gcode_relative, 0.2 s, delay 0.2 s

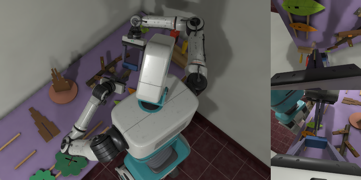R 423 -169 164, -37 41 -83, 88 44 -18, 89. L 381 -99 152, 26 -76 -59, 88 44 -18, 3. Base. Camera -269 353 1422, 38 -31 -87, -60 -80 2

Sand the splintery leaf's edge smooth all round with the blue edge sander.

T1 G91 G1 X2.9 Y-10.5 Z-9.8 A0.6 B0.4 C-0.1 S78.9
T2 G91 G1 X0.1 Y-0.2 Z0.4 A-1.0 B-0.7 C0.4 S0.4
